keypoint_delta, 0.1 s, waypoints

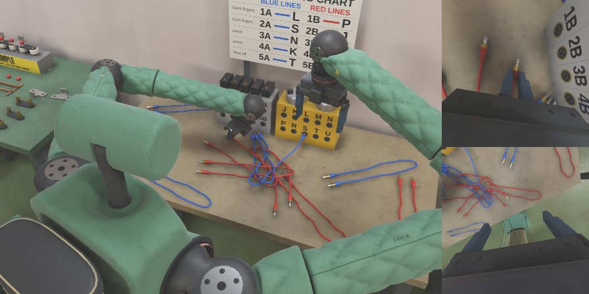R 238 710 941, 0 100 0, 78 0 -62, 110. L 4 1048 1304, -36 86 35, 70 0 71, 12. Base. Camera 1076, -2 65 76, 100 3 0

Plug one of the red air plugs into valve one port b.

R500499499499501500499501500 L480460497514500504526500528 B500500500
